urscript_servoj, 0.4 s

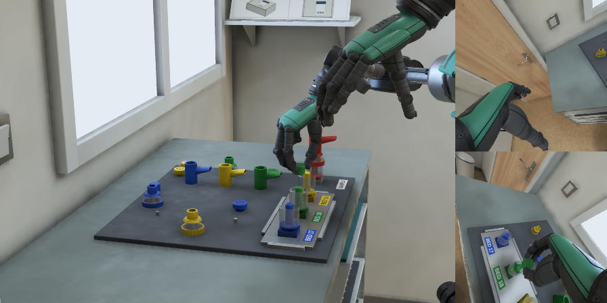R joints 77 70 -61 134 -113 76 -134, 433 -174 129, 0 0 -100, 96 29 0, 17, tips 15 30 124, 24 62 126, 6 63 125, -10 42 56, -22 41 51. L joints 110 68 -57 116 86 -104 46, 422 265 336, -1 0 -100, -100 -3 1, 96, tips 15 12 123, 21 -106 124, 4 -106 125, -13 -107 122, -28 -104 102. Torso joints 259. Base. Camera 678 1174 553, -7 -96 -28, -100 8 -2
servoj([1.3502, 1.2292, -1.0648, 2.3352, -1.9723, 1.3287, -2.3419]) # right
rq_move(209) # right
set_thumb([0.015, 0.030, 0.124]) # right
set_index([0.024, 0.062, 0.126]) # right
set_middle([0.006, 0.063, 0.125]) # right
set_ring([-0.010, 0.042, 0.056]) # right
set_little([-0.022, 0.041, 0.051]) # right
servoj([1.9132, 1.1876, -0.9998, 2.0246, 1.5089, -1.8223, 0.8098]) # left
rq_move(0) # left
set_thumb([0.015, 0.012, 0.123]) # left
set_index([0.021, -0.106, 0.124]) # left
set_middle([0.004, -0.106, 0.125]) # left
set_ring([-0.013, -0.107, 0.122]) # left
set_little([-0.028, -0.104, 0.102]) # left
set_torso([0.259])
set_base([0.000, 0.000, 0.0000])

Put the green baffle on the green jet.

servoj([1.2819, 1.2616, -1.0927, 2.3370, -2.0166, 1.2342, -2.3339]) # right
rq_move(249) # right
set_thumb([0.017, 0.043, 0.121]) # right
set_index([0.023, 0.055, 0.124]) # right
set_middle([0.006, 0.057, 0.123]) # right
set_little([-0.021, 0.041, 0.052]) # right
set_base([0.000, 0.000, -0.0001])
